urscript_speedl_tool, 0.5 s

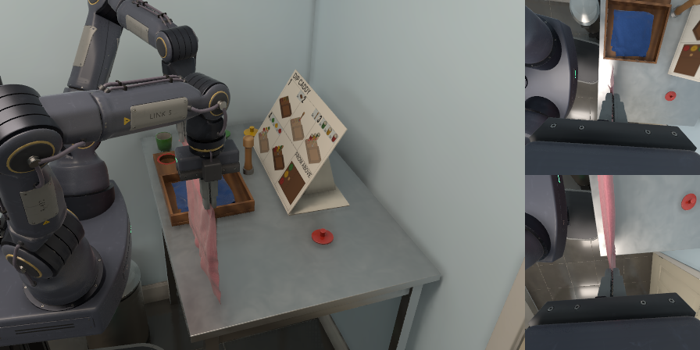R -91 590 777, 0 100 0, 95 0 31, 2. L -173 589 1031, 0 100 0, 95 0 31, 2. Base. Camera 900, 1 56 83, 100 -2 0

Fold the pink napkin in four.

speedl(in_tool([0.000, 0.053, 0.041, 0.00, 0.00, 0.00]), a=5) # right
rq_move(250) # right
speedl(in_tool([-0.001, 0.052, 0.039, 0.00, 0.00, 0.00]), a=5) # left
rq_move(255) # left
set_base([0.000, 0.000, 0.000])
